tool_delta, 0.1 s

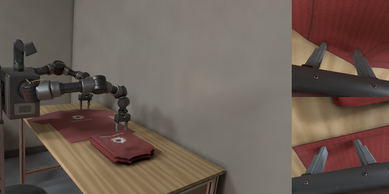R -116 641 1715, -1 100 0, -79 -1 -61, 60. L -498 641 2208, 0 100 0, -79 0 -61, 60. Base. Camera 665, 2 22 98, 100 -10 0

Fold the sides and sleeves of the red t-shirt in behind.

R500500502 L500500502 B500500500
